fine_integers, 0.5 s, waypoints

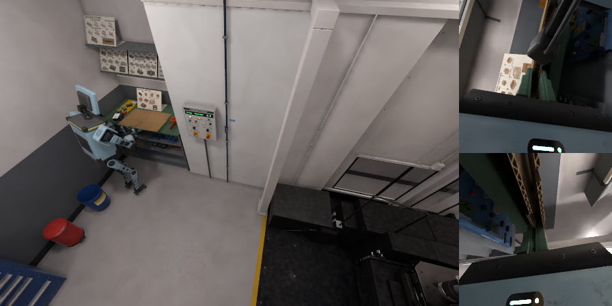R 492 -32 884, 96 -26 -2, 3 4 100, 3. L 439 124 895, 95 -31 -2, -3 -3 -100, 15. Base. Camera -466 -2109 2589, 55 36 -75, 54 -84 0
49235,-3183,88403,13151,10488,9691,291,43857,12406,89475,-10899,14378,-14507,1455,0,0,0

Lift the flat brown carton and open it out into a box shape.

49182,-3181,86175,12987,10073,10056,0,42782,12467,86999,-10178,14102,-14473,2556,-15,-25,0
